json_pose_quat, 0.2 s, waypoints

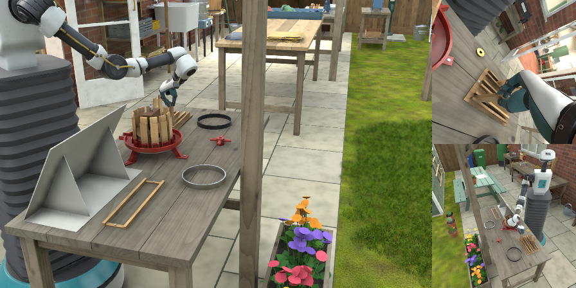R 534 -218 894, 30 17 -94, -50 87 0, 2, tips 15 38 125, 24 55 126, 6 55 125, -9 40 61, -21 39 55. Base. Camera -606 -1721 1509, 63 67 -40, 72 -69 -1
{"arm": {"position": [0.534, -0.218, 0.894], "rotation": [0.168, -0.253, 0.952, 0.044], "gripper": 0.002, "thumb": [0.015, 0.038, 0.125], "index": [0.024, 0.055, 0.126], "middle": [0.006, 0.055, 0.125], "ring": [-0.009, 0.040, 0.061], "little": [-0.021, 0.039, 0.055]}, "base": [0.000, 0.000, 0.000]}

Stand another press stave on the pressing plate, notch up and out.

{"arm": {"position": [0.534, -0.220, 0.924], "rotation": [0.168, -0.245, 0.954, 0.043], "gripper": 0.000, "thumb": [0.016, 0.047, 0.121], "index": [0.023, 0.050, 0.125], "middle": [0.006, 0.051, 0.124], "ring": [-0.010, 0.040, 0.059], "little": [-0.020, 0.039, 0.054]}}
